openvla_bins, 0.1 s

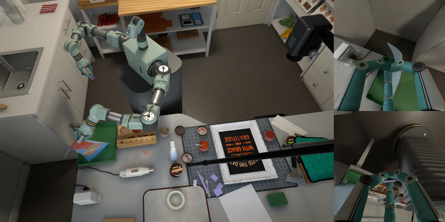R -569 -264 1493, 31 69 65, 93 -37 -4, 1, tips 0 -8 146, 7 1 146, -9 7 147. L -511 168 1156, -61 68 40, -73 -68 4, 0, tips 0 7 132, 8 1 132, -4 -6 132. Base. Camera 1280, -7 -53 -84

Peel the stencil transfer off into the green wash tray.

128 128 128 128 128 128 0 128 128 128 128 128 128 128 128 128 128 128 128 128 128 128 8 128 128 128 128 128 128 128 128 128 128 128 128
